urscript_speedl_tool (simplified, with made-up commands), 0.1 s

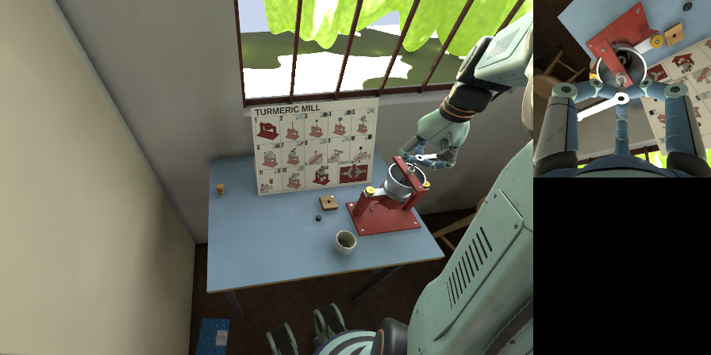R 385 426 411, 2 100 7, -61 -5 79, 15, tips 0 -17 132, 13 7 132, -13 7 132. Base. Camera 676, 0 77 64, 100 0 0

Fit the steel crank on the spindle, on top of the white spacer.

speedl(in_tool([0.002, 0.001, 0.019, 0.00, 0.00, 0.00]), a=5)
rq_move(254)
set_thumb([0.000, 0.000, 0.000])
set_index([0.000, 0.000, 0.000])
set_middle([0.000, 0.000, 0.000])
set_base([0.000, 0.000, 0.00])
